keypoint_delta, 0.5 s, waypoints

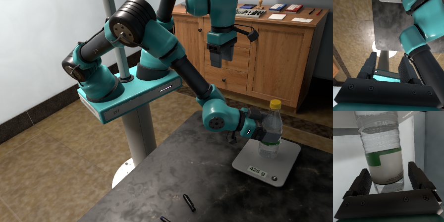R 283 556 646, 95 31 -7, 7 1 100, 84. L 147 370 800, 0 100 0, -71 0 -70, 52. Camera 688, -6 57 82, 99 11 0

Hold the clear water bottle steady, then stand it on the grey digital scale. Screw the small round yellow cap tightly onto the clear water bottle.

R433485505501500500501500500
